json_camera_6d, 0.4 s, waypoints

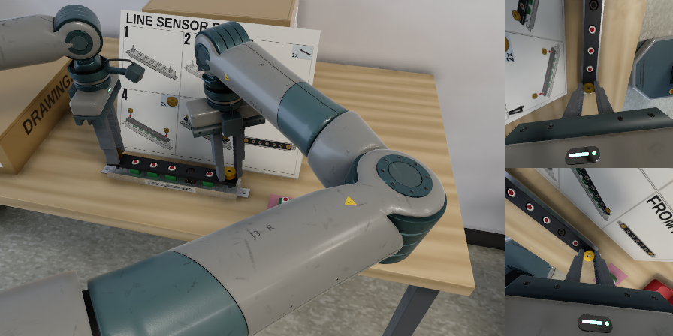R -45 7 787, 0 73 69, 95 -22 24, 24. L -283 -32 826, -1 73 69, -2 69 -73, 26. Camera 604, 1 -73 -69
{"right": {"position": [-0.045, 0.007, 0.787], "rotation": [-0.323, -0.650, 0.688, 0.946, -0.220, 0.236], "gripper": 0.024}, "left": {"position": [-0.283, -0.032, 0.826], "rotation": [1.000, 0.019, -0.011, -0.021, 0.687, -0.726], "gripper": 0.026}}

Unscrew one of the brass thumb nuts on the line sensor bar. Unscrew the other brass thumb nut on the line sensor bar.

{"right": {"position": [-0.045, 0.006, 0.788], "rotation": [-0.980, -0.140, 0.143, 0.200, -0.674, 0.711], "gripper": 0.000}, "left": {"position": [-0.283, -0.032, 0.825], "rotation": [0.519, -0.584, 0.624, 0.855, 0.361, -0.373], "gripper": 0.000}}
